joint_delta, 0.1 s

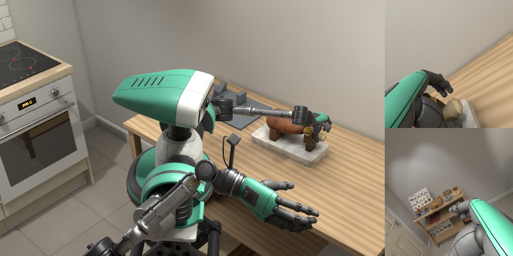R joints 89 123 -33 138 81 -66 119, 347 -399 534, 88 28 -38, 34 -94 8, 96, tips 15 -12 123, 21 106 124, 4 106 125, -13 107 122, -28 104 102. L joints 35 59 -30 106 15 -90 76, 538 433 132, 17 20 -97, -60 -76 -26, 52, tips 15 -13 124, 23 -80 125, 6 -80 126, -10 -40 66, -21 -39 59. Torso joints 305. Base. Camera 213 -1267 1325, -10 82 -56, 100 7 -6

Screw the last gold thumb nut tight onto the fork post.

R500500500500500500500500 L491498497490493515506501t500500500i500500500m500500500r500499500l500499499 B500500500
